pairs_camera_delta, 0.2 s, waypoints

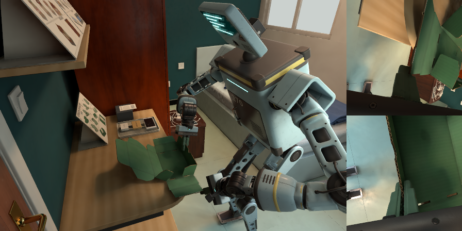R 60 175 1157, -12 99 6, -93 -9 -36, 3. L 129 326 926, -49 39 78, -25 -92 31, 0. Base. Camera 1517, -3 -87 -49

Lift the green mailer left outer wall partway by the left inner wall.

R: position x=+1 y=+1 z=+0 rotation rx=+0.1 ry=-0.5 rz=-0.6 grip=-2 | L: position x=-9 y=-31 z=-4 rotation rx=+0.0 ry=+0.0 rz=+0.1 grip=+1 | base forward=+0 left=+0 turn_left=+0.0
